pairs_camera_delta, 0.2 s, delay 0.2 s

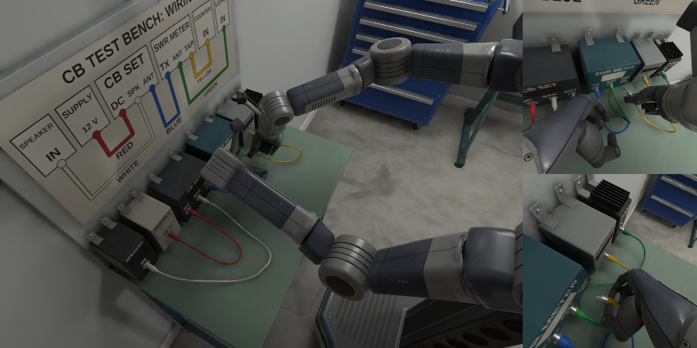R -29 -54 921, -46 74 50, 36 -36 86, 1, tips 18 34 106, 19 57 108, 7 45 63, -10 43 56, -22 42 51. L -21 -1 817, 65 16 74, 74 10 -67, 11, tips 17 -28 106, 18 -66 108, 6 -44 74, -10 -40 66, -22 -39 60. Base. Camera 1602, -1 -60 -80

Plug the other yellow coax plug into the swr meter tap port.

R: position x=-12 y=-1 z=+11 rotation rx=-0.9 ry=+2.5 rz=+3.8 grip=-1 thumb thumb_x=+2 thumb_y=+17 thumb_z=-10 index index_x=+3 index_y=-16 index_z=-11 middle middle_x=+0 middle_y=+0 middle_z=+0 ring ring_x=+0 ring_y=+0 ring_z=+0 little little_x=+1 little_y=-1 little_z=+0 | L: position x=+0 y=+0 z=+0 grip=-1 middle middle_x=+0 middle_y=+0 middle_z=+0 ring ring_x=+0 ring_y=+0 ring_z=+0 little little_x=+0 little_y=+0 little_z=+0 | base forward=+0 left=+0 turn_left=+0.0
